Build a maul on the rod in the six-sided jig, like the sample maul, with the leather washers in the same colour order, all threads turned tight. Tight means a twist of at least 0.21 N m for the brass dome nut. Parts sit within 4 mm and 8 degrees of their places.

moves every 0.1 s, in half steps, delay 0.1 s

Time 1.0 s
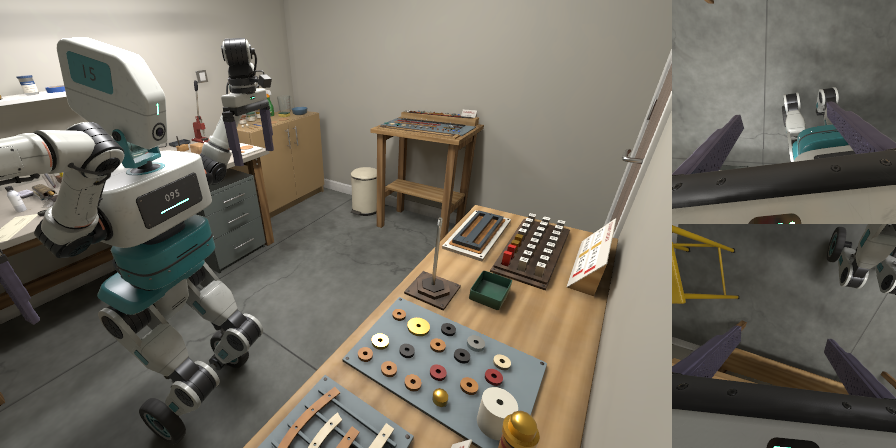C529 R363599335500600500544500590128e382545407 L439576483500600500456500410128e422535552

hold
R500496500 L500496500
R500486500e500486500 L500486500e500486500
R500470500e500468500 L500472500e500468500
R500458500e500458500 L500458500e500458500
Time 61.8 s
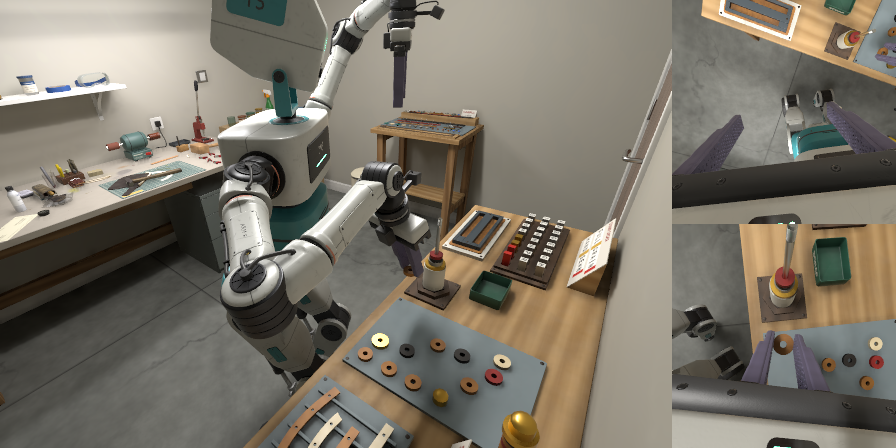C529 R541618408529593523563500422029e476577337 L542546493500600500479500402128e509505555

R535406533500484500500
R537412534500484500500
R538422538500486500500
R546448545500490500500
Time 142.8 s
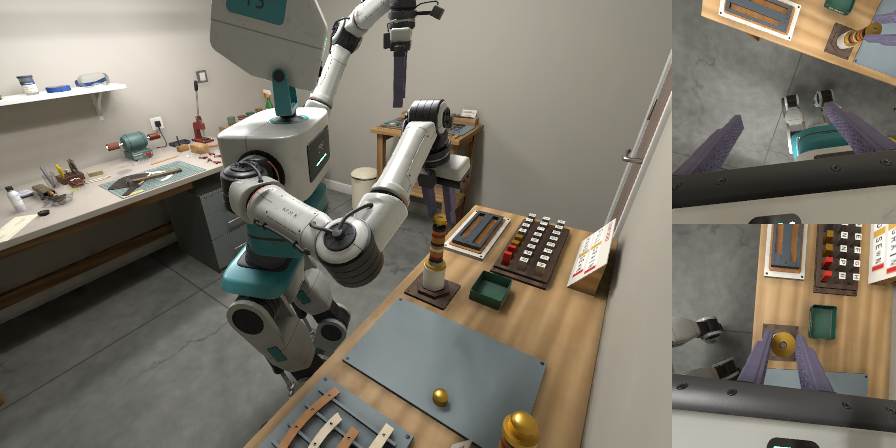C529 R559600425526593528574500432034e503573353 L542546493500600500479500402128e509504555

hold
R500508500
R500516500
R500516500
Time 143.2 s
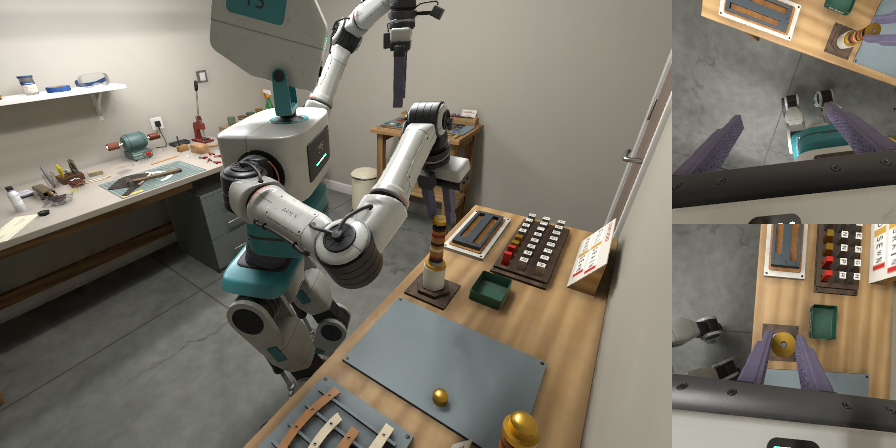C529 R559602425526593528574500432034e503574352 L542546493500600500479500402128e509504555

R499514499500500500514
hold
R500504500
hold
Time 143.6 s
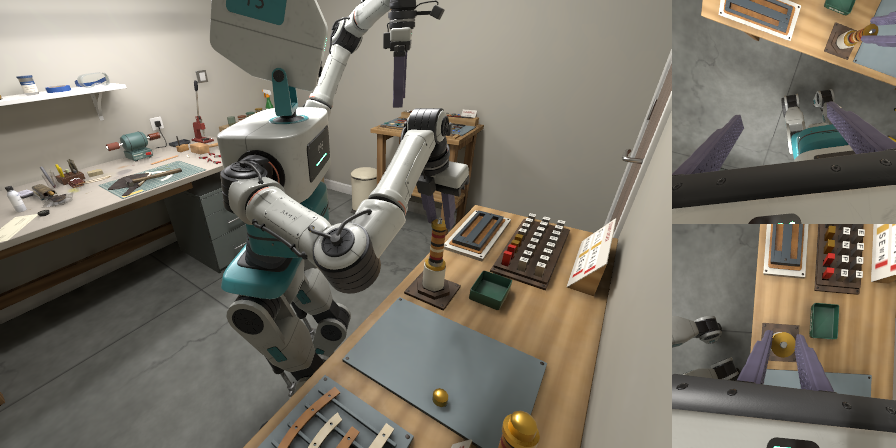C529 R559604425526593528574500432034e502575352 L542546493500600500479500402128e509504555

hold
hold
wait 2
R491496489
R479492475
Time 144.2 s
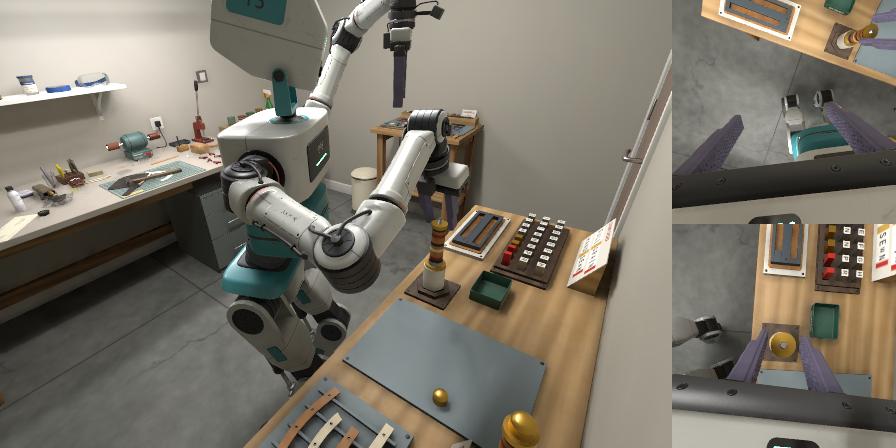C529 R559604425526593528574500432048e501575351 L542546493500600500479500402128e509504555

R469492457499496501500
R464498442497488503490
R472514436495478506500
R483528436492470506500
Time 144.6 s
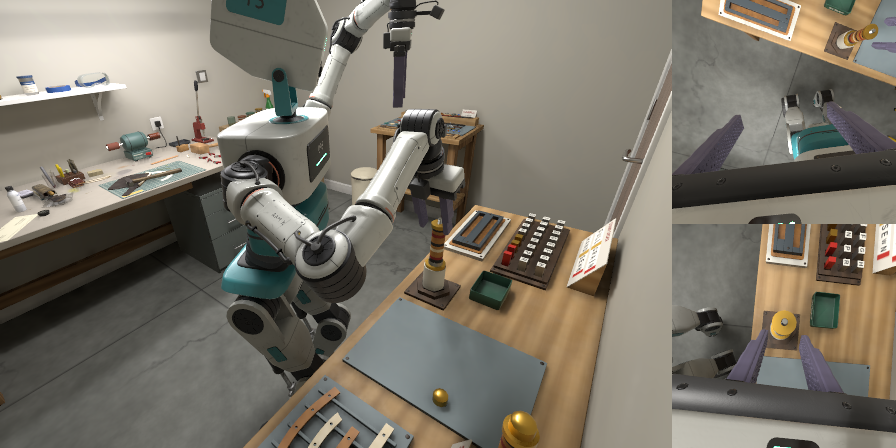C529 R552603415523593528578500437048e492575345 L542546493500600500479500402128e509504555

R488536434490468507500
R490538431489466506500
R490540431490464505500
R489538430490464505500
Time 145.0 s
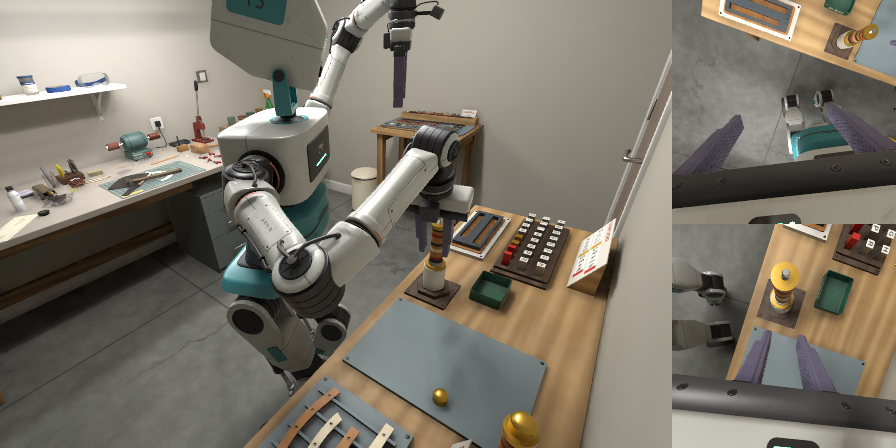C529 R549611400512596526591500459038e486578341 L542546493500600500479500402128e509504555

R489538430489464503500e475500488
R490538428487464502500
R492538430487464502500
R492538430487464502500
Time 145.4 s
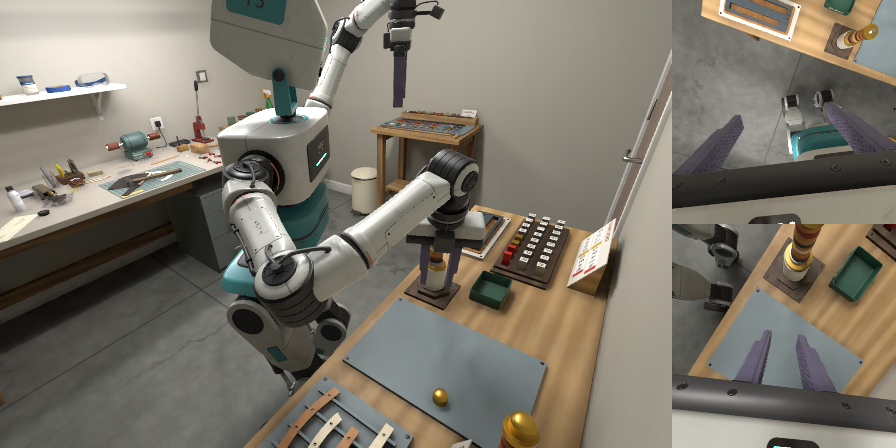C529 R547619384503598520599500485038e481578339 L542546493500600500479500402128e509504555

R490538428487464499500
R490536428487466499500
R492536430487466499500
R492538430489464498500
